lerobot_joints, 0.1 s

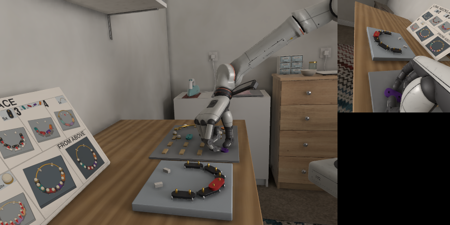R joints 37 8 117 29 66 -106, 503 -139 8, -9 18 -98, 89 46 0, 6, tips 24 46 155, 25 85 157, 9 62 94, -14 58 84, -30 58 76. Torso joints 343. Base. Camera 812 626 334, -17 -96 -22, -98 18 -6
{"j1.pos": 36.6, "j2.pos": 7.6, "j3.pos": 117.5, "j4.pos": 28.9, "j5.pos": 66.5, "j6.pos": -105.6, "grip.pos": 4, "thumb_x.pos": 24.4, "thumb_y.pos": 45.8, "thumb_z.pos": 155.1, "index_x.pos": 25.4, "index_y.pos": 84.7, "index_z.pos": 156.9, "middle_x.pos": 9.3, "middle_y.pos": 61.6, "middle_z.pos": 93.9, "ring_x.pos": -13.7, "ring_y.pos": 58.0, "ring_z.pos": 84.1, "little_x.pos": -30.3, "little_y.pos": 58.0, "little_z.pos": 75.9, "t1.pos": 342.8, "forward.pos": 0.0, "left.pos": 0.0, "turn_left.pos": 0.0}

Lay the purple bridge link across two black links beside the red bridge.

{"j1.pos": 36.4, "j2.pos": 6.5, "j3.pos": 117.0, "j4.pos": 27.9, "j5.pos": 67.5, "j6.pos": -104.2, "grip.pos": 0, "thumb_x.pos": 24.9, "thumb_y.pos": 53.1, "thumb_z.pos": 152.3, "index_x.pos": 26.6, "index_y.pos": 78.1, "index_z.pos": 154.0, "middle_x.pos": 9.2, "middle_y.pos": 61.5, "middle_z.pos": 91.4, "ring_x.pos": -14.2, "ring_y.pos": 58.7, "ring_z.pos": 81.4, "little_x.pos": -30.1, "little_y.pos": 58.6, "little_z.pos": 73.9, "t1.pos": 342.9, "forward.pos": 0.0, "left.pos": -0.2, "turn_left.pos": 0.0}
